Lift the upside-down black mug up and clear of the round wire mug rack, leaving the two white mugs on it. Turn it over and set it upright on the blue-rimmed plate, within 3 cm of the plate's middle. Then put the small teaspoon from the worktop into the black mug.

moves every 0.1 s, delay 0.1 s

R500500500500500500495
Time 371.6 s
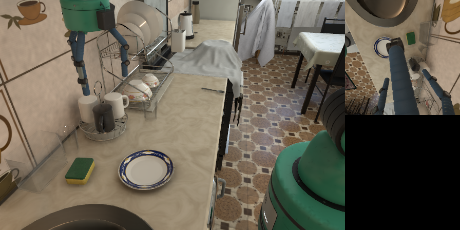C532 R451565393496600507409499459128e571444364

R499504502503503501500
R497511504507507502485
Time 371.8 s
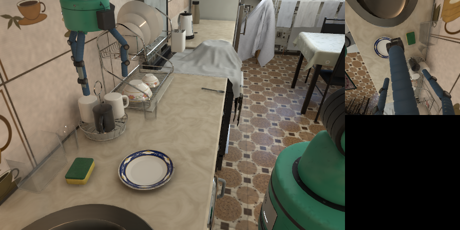C532 R451565393496600507409499459128e571444364

R496519507511512503500
R494525509515517504477
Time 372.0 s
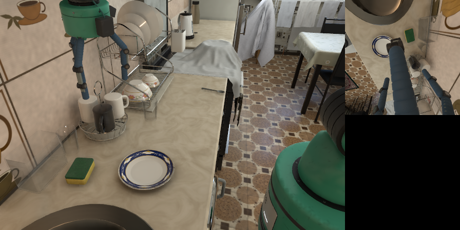C532 R450568394495599514406500466121e570444364

R493528511518519507500
R493529511519519509489
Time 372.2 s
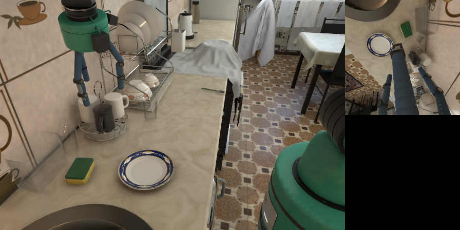C532 R449574397494596526402500479104e568445363

R493528511518518510500
R492528511518517511489
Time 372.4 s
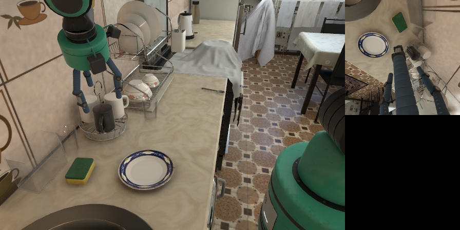C532 R448580399493591540400496493094e564447361

R493529511519517512500
R493528510518516514490
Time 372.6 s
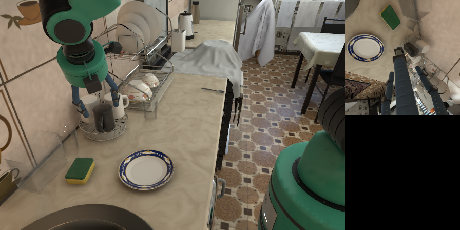C532 R446586402492585552401488505084e559451360

R493528510518515515500
R493528511518515516489
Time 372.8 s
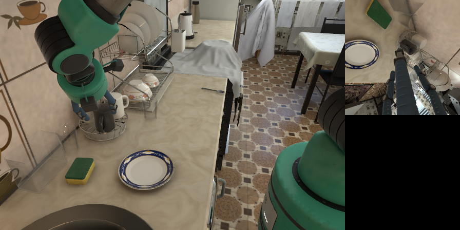C532 R445592404491576564404477514075e553455358

R492528510518513517500
R492528510518512518490
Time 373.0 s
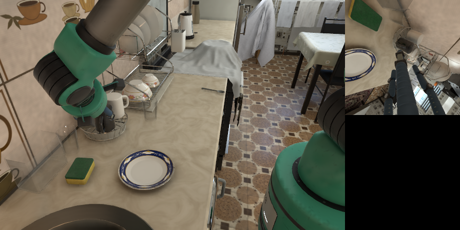C532 R443598406491566574409464521065e546461356

R493528510518511519500
R493528510518510520490
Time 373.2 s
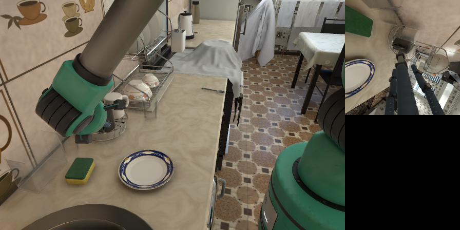C532 R441604408490555583417450524056e537468353

R493528510519508520500
R493528510519507520493
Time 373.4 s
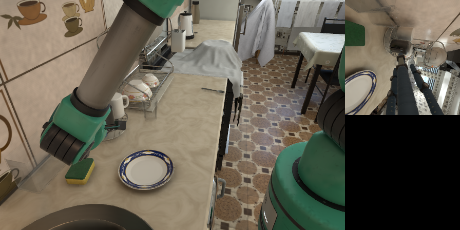C532 R440610411490542590427435522047e529477351

R494530513518505519500
R494530517518503517500
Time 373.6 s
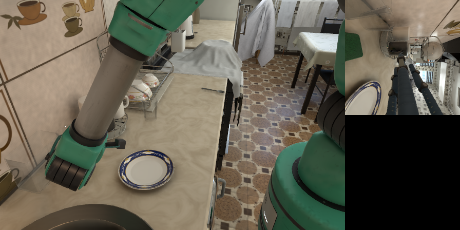C532 R438617413490528595438423516040e520487350

R495528520516501511500
R496524519513500506500
